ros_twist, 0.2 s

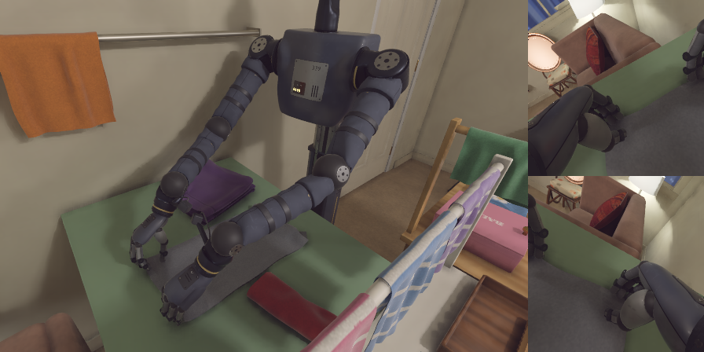R 699 -71 829, 6 20 -98, 99 -16 3, 24, tips 15 27 124, 21 66 125, 4 66 125, -12 67 121, -27 69 110. L 724 85 829, 0 -21 -98, -99 15 -3, 14, tips 15 -33 124, 22 -61 126, 4 -61 125, -12 -61 121, -28 -64 109. Base. Camera 905 490 1441, -65 -55 -53, -66 75 3

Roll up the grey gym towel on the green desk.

right_twist: {linear: {x: -0.013, y: 0.004, z: 0.000}, angular: {x: 0.00, y: 0.00, z: 0.00}}
right_gripper: {position: 0.034}
right_thumb: {thumb_x: 0.000, thumb_y: -0.016, thumb_z: 0.000}
right_index: {index_x: 0.000, index_y: 0.011, index_z: 0.001}
right_middle: {middle_x: 0.000, middle_y: 0.013, middle_z: 0.001}
right_ring: {ring_x: 0.001, ring_y: 0.014, ring_z: -0.001}
right_little: {little_x: 0.003, little_y: 0.009, little_z: 0.000}
left_twist: {linear: {x: -0.015, y: 0.000, z: -0.006}, angular: {x: 0.00, y: 0.00, z: 0.00}}
left_gripper: {position: 0.028}
left_thumb: {thumb_x: 0.000, thumb_y: 0.021, thumb_z: -0.001}
left_index: {index_x: 0.003, index_y: -0.020, index_z: -0.001}
left_middle: {middle_x: 0.001, middle_y: -0.020, middle_z: 0.000}
left_ring: {ring_x: 0.000, ring_y: -0.017, ring_z: -0.001}
left_little: {little_x: 0.005, little_y: -0.015, little_z: 0.000}
cmd_vel: {linear: {x: 0.000, y: 0.000}, angular: {z: 0.00}}
